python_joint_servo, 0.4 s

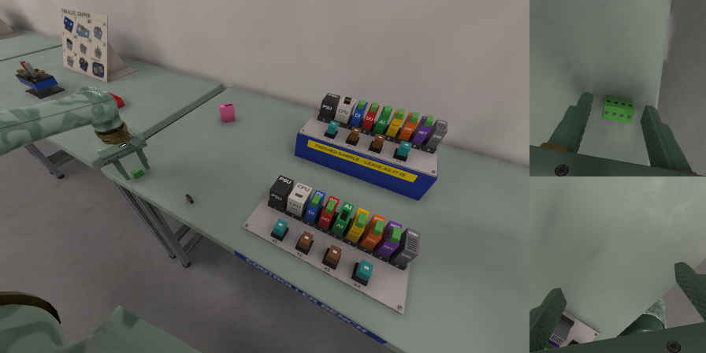R joints 124 73 -97 92 150 -137 116, 452 -469 251, 0 0 -100, -70 -71 0, 110. L joints 70 79 -72 83 115 -95 -79, 438 559 25, -1 0 -100, -94 35 1, 50. Torso joints 294. Base. Head 22 47. Camera 158 30 480, 64 26 -73, 37 -93 0
right.servo_j([2.171, 1.281, -1.689, 1.603, 2.613, -2.385, 2.018])
right.gripper.move(0.110)
left.servo_j([1.219, 1.383, -1.251, 1.440, 2.002, -1.660, -1.379])
left.gripper.move(0.050)
torso.move(0.294)
base.move(0.000, 0.000, 0.000)
head.move(0.381, 0.813)

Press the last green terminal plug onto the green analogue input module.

left.servo_j([1.218, 1.382, -1.251, 1.440, 2.001, -1.658, -1.380])
left.gripper.move(0.001)
